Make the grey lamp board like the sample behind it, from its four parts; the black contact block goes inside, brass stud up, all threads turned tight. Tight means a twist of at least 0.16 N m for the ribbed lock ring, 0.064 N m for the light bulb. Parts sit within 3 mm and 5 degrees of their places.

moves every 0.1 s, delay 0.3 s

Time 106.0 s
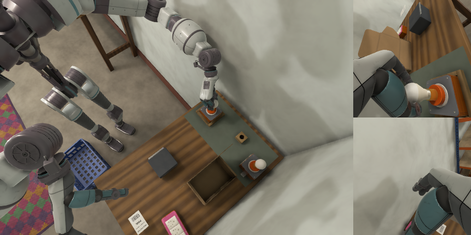C569 R457637234576562479458521412119t521486652i530630654m506630655e334628216 L550734363549585479541499591027t521475653i522411655m509444578e469685484

L500499498503485505500i500499500
L501499496504476508500t500503500i500497500e498516485
L502499495505468511500t500506500i499493500m500501504e497526475
L503500495505461513500t500505500m500502508e496534466
L505499496504456515500i500497499m500502509e499529462
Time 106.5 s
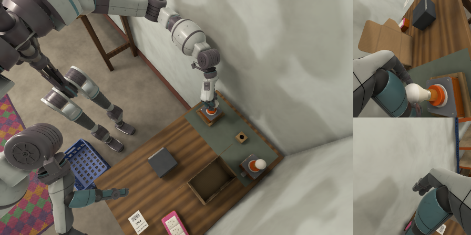C569 R457637235576562479458521412119t521486652i530630654m506630655e334628216 L551734363547587487531497595030t521478653i522410655m509444578e470684483

L506499497502453516500t500499500m500501509e501521463
L507497499499451515500t500498500m500500506
L506500501497450514500m500499504
L505501502495450513500
L505500503493450511500m499500502
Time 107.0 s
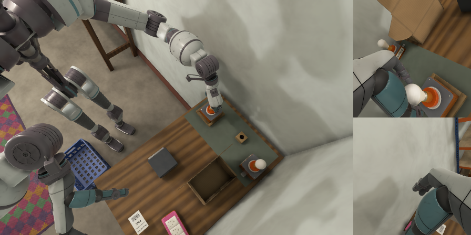C569 R457637234576562479458521412119t521486652i530630654m506630655e334628216 L551733362518597519459490591037t521483653i522404654m509446588e469698466

L503500504491450509500
L501501506490450508500m500500501
L500501506489450506500
L498502506489450502500
L496502505489450498500
